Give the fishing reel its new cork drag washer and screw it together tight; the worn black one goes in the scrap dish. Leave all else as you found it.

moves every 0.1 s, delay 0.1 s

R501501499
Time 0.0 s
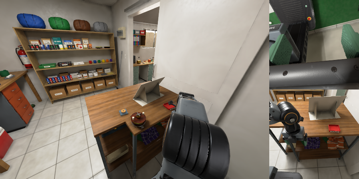C528 R568617351500600501590500543094e531546274

B500500497
B500500489
B500500477
R502501498 B500500465
B500500454
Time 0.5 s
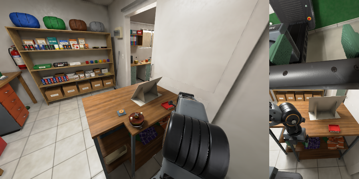C528 R568617351500600501590500543094e531546275

B500500445
B500500437
B500500431
R502500498 B500500425
B499500422
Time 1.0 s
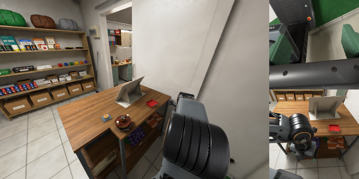C528 R568617351500600500590500543094e531546274

B499500421
B499500420
B500500418
B500500419
B501500424
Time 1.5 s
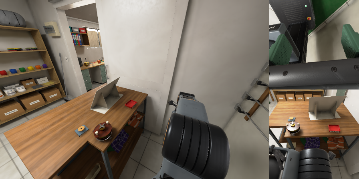C528 R569617351500600501590500543094e531546274

B499500426
B499500432
B501500445
B501500456
R504502500 B500500467
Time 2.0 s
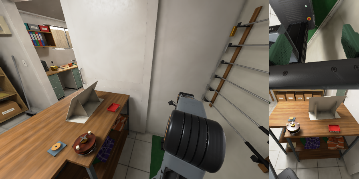C527 R571617355500600501590500543094e537547282

B500500478
B501500490
R507501499 B505500503
B513500518
B524500536
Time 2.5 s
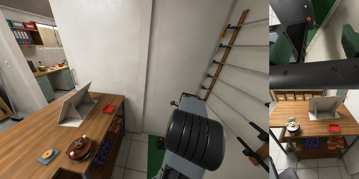C527 R575617354500600501590500543094e541546282

R496501503 B535501552
B544502565
B550503572
R487499501 B553504574
B552504572
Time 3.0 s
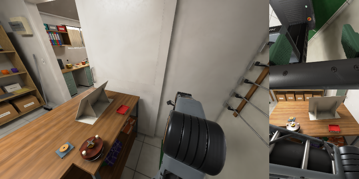C528 R568618352500600499590500544094e536546271

B546503565
R501501499 B539503554
B531502542
B520501526
R503501498 B508501508
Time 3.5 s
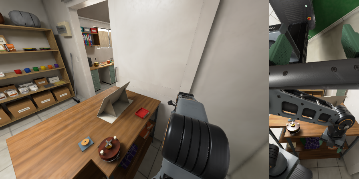C528 R568617351500600500590500543094e532546273

hold
hold
hold
R499501500500501500470 B500500500
R493501502500505500500
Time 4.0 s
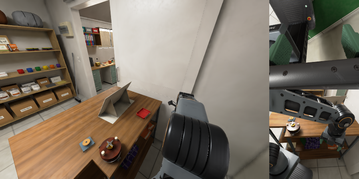C528 R568617351500600501590500543094e531546274

R483501506500511500500
R470501511500518500500
R460501514501523500500
R453502514501525500500
R449502512501525500500
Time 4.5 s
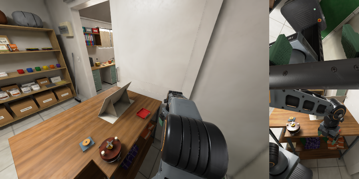C528 R554617357501600501599499516092e530546274

R447502508501525501500
R447503505501524501500
R446503502500523501500
R446502499500523501500
R446502495501523501500
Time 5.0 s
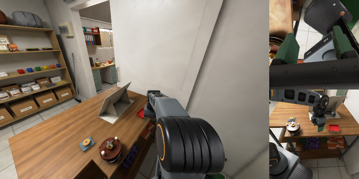C528 R526618361501600500596499473064e528546274

R447503492501522501500
R447503489500522501500
R447504486500522500500
R449504482501523500500
R450505479501523501500
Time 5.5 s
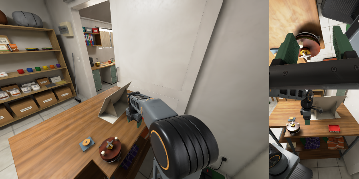C528 R498620356501600500577499437064e525546274

R451506476500524501500
R452507474500524501500
R454509471500526501500
R458511469500526501500
R464514471500524501500
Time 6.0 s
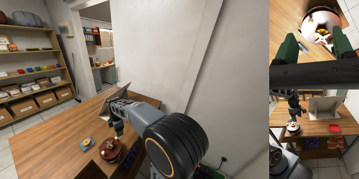C528 R473623343501600500542500409064e523546274

R472516475500520501500
R484516483500513501500
R493514491500506500500
R498509497
hold
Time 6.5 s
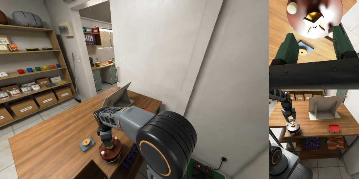C528 R462630334501600500518500402064e519546275

hold
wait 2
R501500498
hold
R501500497
R501501498
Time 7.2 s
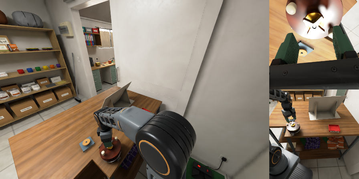C528 R462631334501600500519500402064e519546276

hold
hold
R501508498
R501516498
R500521499
R500522499
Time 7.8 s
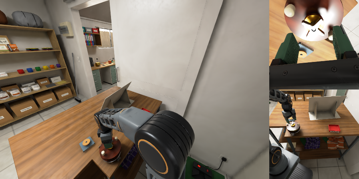C528 R462634334501600500519500402064e518546277

R501518498
R501512498
R501506498
hold
hold
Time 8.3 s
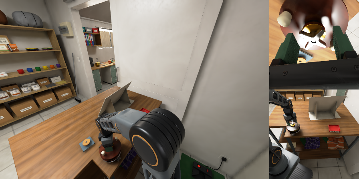C528 R462642334501600500518500402064e515547279

R501500499500500500461
hold
hold
hold
hold
